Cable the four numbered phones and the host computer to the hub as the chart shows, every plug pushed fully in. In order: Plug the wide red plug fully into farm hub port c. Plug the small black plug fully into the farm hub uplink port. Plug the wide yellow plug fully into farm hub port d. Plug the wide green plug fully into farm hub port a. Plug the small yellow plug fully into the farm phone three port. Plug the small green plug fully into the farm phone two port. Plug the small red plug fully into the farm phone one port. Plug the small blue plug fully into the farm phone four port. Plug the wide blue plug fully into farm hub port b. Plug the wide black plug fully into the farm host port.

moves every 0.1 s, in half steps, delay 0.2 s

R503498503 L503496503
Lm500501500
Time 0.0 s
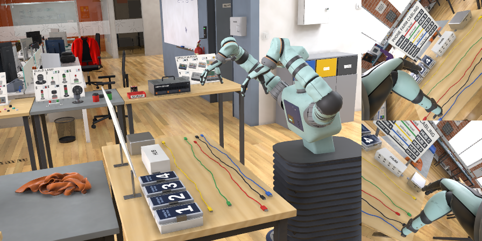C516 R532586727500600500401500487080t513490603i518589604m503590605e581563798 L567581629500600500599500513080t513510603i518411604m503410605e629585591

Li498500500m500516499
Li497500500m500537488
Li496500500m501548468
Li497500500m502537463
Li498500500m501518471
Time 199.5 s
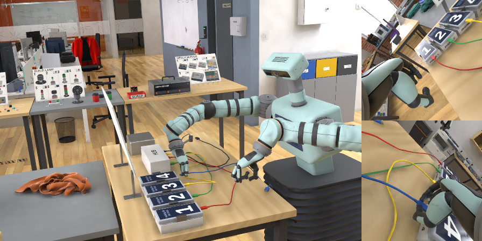C516 R491662616505600499522498402002t513528591i515549592m506538552e523614699 L542638542500600500596500527014t514479590i514442592m505464563e634597520

R500496503t504516491i504484488
R499496501497502500500
R497496500
hold
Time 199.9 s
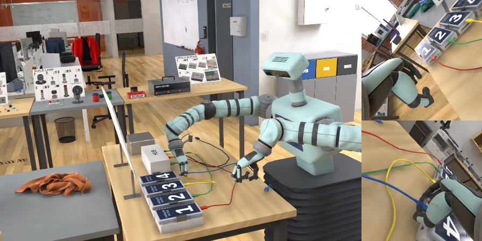C516 R490662617504600499522498402002t513528591i515549592m506538552e523614699 L542638542500600500596500527014t514479590i514442592m505464563e634597520

R499498501499500501500
R496498501
R496496501
R499496501
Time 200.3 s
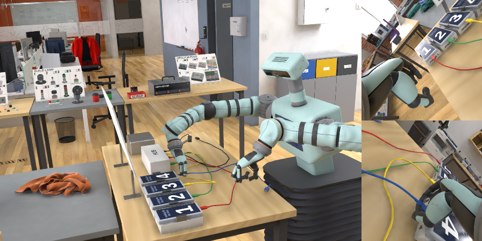C516 R490662616504600497521497402002t515528591i515548592m506538552e523614698 L542638542500600500596500527014t514479590i514442592m505464563e634597520

R499496501e501516489
R496498501e502520487
R494498503500496500500
R493498504500494500500
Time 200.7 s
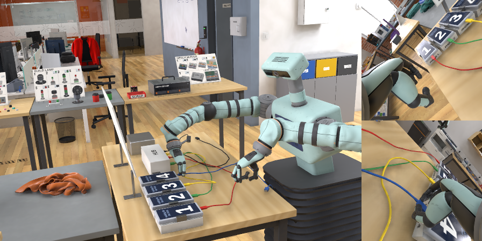C516 R488662616504600497521496402002t515528591i515548592m506538552e523615697 L542638542500600500596500527014t514479590i514442592m505464563e634597520

R496498504500496500500
hold
Rt499514493
hold
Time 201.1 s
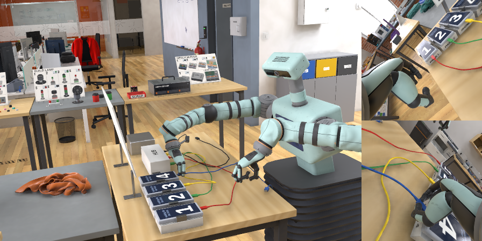C516 R488662615504600497524496403001t517529590i515548591m506538552e524617695 L542637542500600500596500527014t514479590i514442592m505464563e634597520

hold
R498498504
R501498504
R504498504
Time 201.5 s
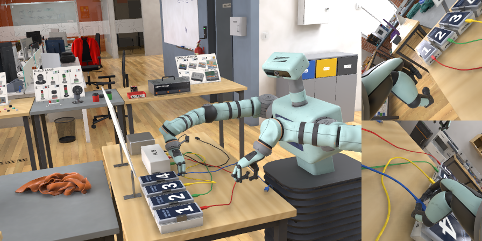C516 R488662616504600497524496403001t517529590i515548591m506538552e524617695 L542637542500600500596500527014t514479590i514442592m505464563e634597520

R510498505
R512496505
R511494503
R508496503
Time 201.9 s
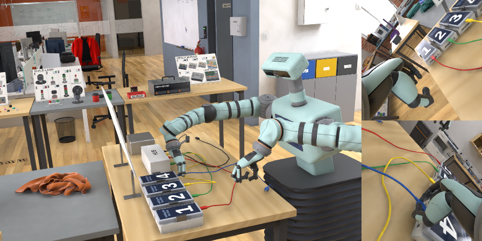C516 R488662616504600498524497403001t517529590i515548591m506538552e523617696 L542638542500600500596500527014t514479590i514442592m505464563e634597520

R507496505
hold
hold
hold
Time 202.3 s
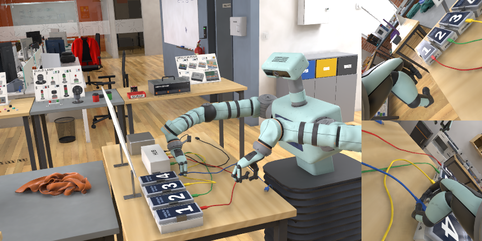C516 R490662616504600498524497403001t516529590i515548591m506538552e523617698 L542638542500600500596500527014t514479590i514442592m505464563e634597520

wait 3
R503498503497496500500t499514493i504484488
R503498503494490503500
R500496503491484502500
R500496503491480502500
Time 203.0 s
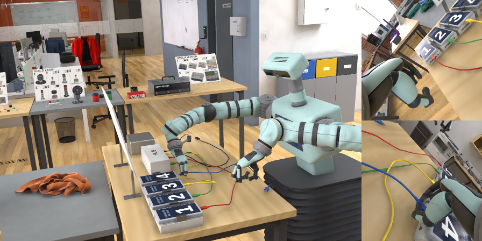C516 R490662616504600497525496403001t516529590i515548591m506538552e523617698 L542638542500600500596500527014t514479590i514442592m505464563e634597520

R500498503490482504500e504524483
R501498501491484502500
R501496504494486503500
R503498503496490501500e502514487
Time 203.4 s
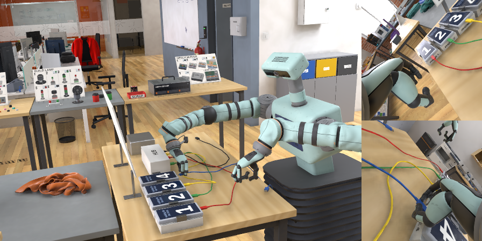C516 R490662616503600491538490408001t516529590i515548591m506538552e524620696 L542638542500600500596500527014t514479590i514442592m505464563e634597520

R500496503
R497498503
R496496501
R499496501t499514494
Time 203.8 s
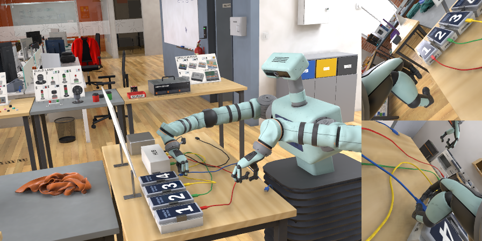C516 R489662616503599488545488411001t516529590i515548591m506538552e524623695 L542638542500600501596500527014t514479590i514442592m505464563e634597520

R499496501
R496498501499500501500
R493498501499496501500e507508472
R491498502500494500500e509506465
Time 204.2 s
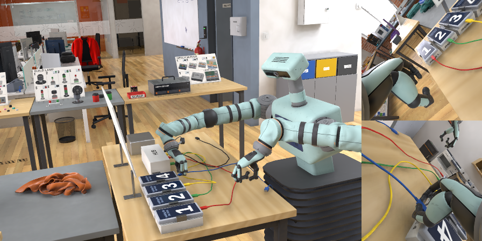C516 R488662616503599488545488411001t515529590i515548591m506538552e524622693 L542637542500600500596500527014t514479590i514442592m505464563e634597520

R494498503500496500500e507502472
Re504500483
hold
hold
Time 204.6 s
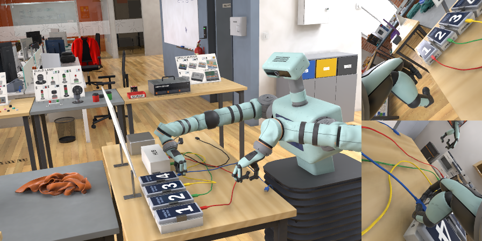C516 R487662616503599487548487413001t515529590i515548591m506538552e525624689 L542637542500600500596500527014t514479590i514442592m505464563e634597520

hold
R497498500t499516491i504482485
R494500500t499517491
hold
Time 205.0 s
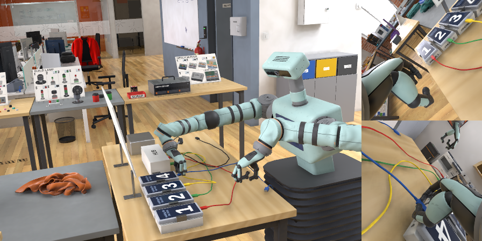C516 R487662616503599487548487413001t515529590i515548591m506538552e525624689 L542637543500600500596500527014t514479590i514442592m505464563e634597520

R492498500e505504479
R490498498
R492500500
R494498500
